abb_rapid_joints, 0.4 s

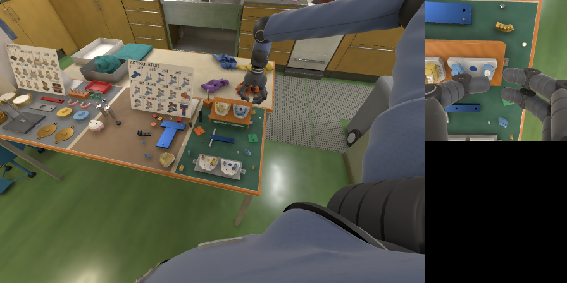R joints 109 54 -126 95 -69 7 -105, 772 -494 160, 1 -2 -100, -58 -81 1, 16, tips 0 -20 159, 15 18 160, -15 18 161. Torso joints 790. Base. Head -20 52. Camera 127 -34 778, 58 -21 -79, -34 -94 0
MoveAbsJ [109.2,54.5,-126.3,95.5,-68.7,7.3,-105.2], vmax, fine, tool0;
g_MoveTo 15.7;
Set_thumb [0.0,-20.0,159.1];
Set_index [15.2,18.2,160.4];
Set_middle [-15.2,18.2,160.6];
Set_torso [790.0];
Set_base [0.0,0.0,0.0];
Set_head [-20.0,51.9];

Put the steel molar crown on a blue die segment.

MoveAbsJ [104.2,51.0,-125.8,78.1,-66.9,13.2,-130.4], vmax, fine, tool0;
g_MoveTo 15.8;
Set_thumb [0.0,-19.4,158.9];
Set_index [15.2,17.6,160.4];
Set_middle [-15.2,17.9,160.4];
Set_base [0.0,-0.1,0.0];
